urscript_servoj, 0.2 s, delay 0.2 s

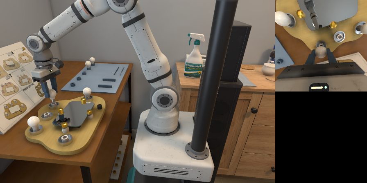R joints -3 19 102 1 59 -166, 561 26 875, 0 1 -100, 21 98 1, 37. Torso joints 320. Base. Camera 81 702 1261, 12 -88 -46, -99 -13 0
servoj([-0.0470, 0.3274, 1.7843, 0.0134, 1.0276, -2.8909])
rq_move(168)
set_torso([0.320])
set_base([0.000, 0.000, 0.0000])

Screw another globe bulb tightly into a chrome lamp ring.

servoj([-0.0471, 0.3455, 1.8047, 0.0137, 0.9894, -2.8908])
rq_move(190)
